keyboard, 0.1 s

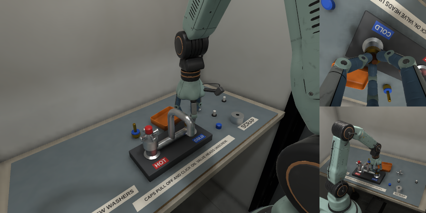R 81 348 493, 0 100 0, -81 0 -59, 12, tips 0 -10 147, 14 8 147, -14 8 147. Base. Camera 456, -4 51 86, 100 8 0

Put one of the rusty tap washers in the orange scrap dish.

> x12 thumb 0 2 0 index -1 -1 0 middle 2 0 0
